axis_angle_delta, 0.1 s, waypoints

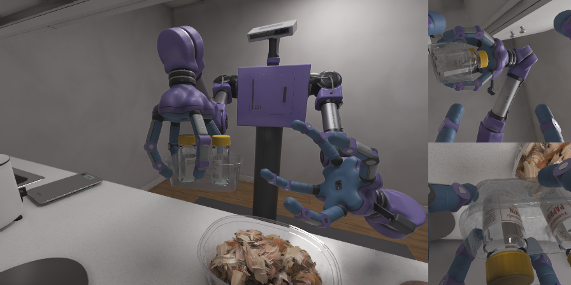R 787 -160 216, 26 12 -96, 64 72 27, 89, tips 0 -46 179, 71 -2 179, -1 62 178, -40 -1 178. L 763 65 246, 31 -81 50, 53 58 61, 160, tips 0 90 179, 89 0 179, 0 -89 179, -90 0 179. Camera 1155 16 380, -93 -28 -25, -29 96 -1

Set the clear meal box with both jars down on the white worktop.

right position: -1.9 -6.9 -4.3; rotation: 0.00 0.03 -1.00 12.2; gripper: 7.5; thumb: 0.0 0.8 -0.3; index: -1.1 0.1 -0.1; middle: 0.2 -0.7 -0.1; ring: 1.1 -0.5 -0.4
left position: -0.1 0.2 0.0; rotation: 0.78 -0.62 0.05 0.9; gripper: 16.0; index: 0.0 0.0 0.0; middle: 0.0 0.0 0.0; ring: 0.0 0.0 0.0
